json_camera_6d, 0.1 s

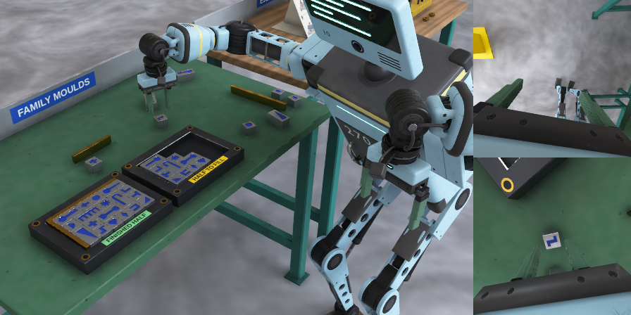R -247 -161 1850, 0 82 57, -86 29 -41, 48. L 296 95 1123, 0 82 57, -60 -46 65, 110. Base. Camera 997, 0 -82 -57
{"right": {"position": [-0.247, -0.161, 1.850], "rotation": [0.508, 0.492, -0.707, -0.861, 0.294, -0.414], "gripper": 0.048}, "left": {"position": [0.296, 0.095, 1.123], "rotation": [-0.799, 0.343, -0.495, -0.602, -0.457, 0.655], "gripper": 0.110}, "base": [0.000, 0.000, 0.000]}

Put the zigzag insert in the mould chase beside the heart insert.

{"right": {"position": [-0.247, -0.158, 1.851], "rotation": [0.507, 0.492, -0.707, -0.862, 0.294, -0.414], "gripper": 0.048}, "left": {"position": [0.296, 0.095, 1.123], "rotation": [-0.799, 0.343, -0.494, -0.602, -0.457, 0.655], "gripper": 0.110}, "base": [0.000, 0.000, 0.000]}
